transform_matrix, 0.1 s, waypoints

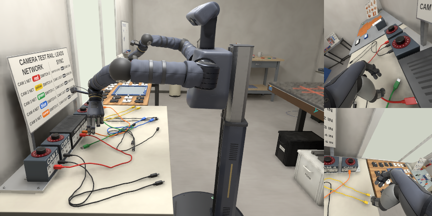R 493 -358 299, 4 6 -100, 82 -58 0, 34, tips 15 22 124, 23 71 125, 6 71 125, -10 40 66, -21 39 59. L 575 189 95, 7 2 -100, 32 -95 1, 34, tips 15 -22 124, 23 -71 126, 6 -71 125, -10 -40 66, -22 -39 60. Base. Camera 152 1185 544, 9 -95 -31, -100 -10 1
right matrix: 0.575 0.817 0.045 0.493 0.815 -0.577 0.057 -0.358 0.072 0.004 -0.997 0.299; gripper: 0.034; thumb: 0.015 0.022 0.124; index: 0.023 0.071 0.125; middle: 0.006 0.071 0.125; ring: -0.010 0.040 0.066; little: -0.021 0.039 0.059
left matrix: 0.944 0.321 0.068 0.575 0.321 -0.947 0.016 0.189 0.070 0.007 -0.998 0.095; gripper: 0.034; thumb: 0.015 -0.022 0.124; index: 0.023 -0.071 0.126; middle: 0.006 -0.071 0.125; ring: -0.010 -0.040 0.066; little: -0.022 -0.039 0.060
base: 0.000 0.000 0.000

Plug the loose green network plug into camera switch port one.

right matrix: 0.579 0.814 0.042 0.494 0.812 -0.581 0.055 -0.359 0.070 0.002 -0.998 0.298; gripper: 0.035; index: 0.024 0.071 0.125; little: -0.022 0.039 0.059
left matrix: 0.720 0.693 0.048 0.574 0.691 -0.721 0.046 0.190 0.066 0.000 -0.998 0.077; little: -0.021 -0.039 0.060
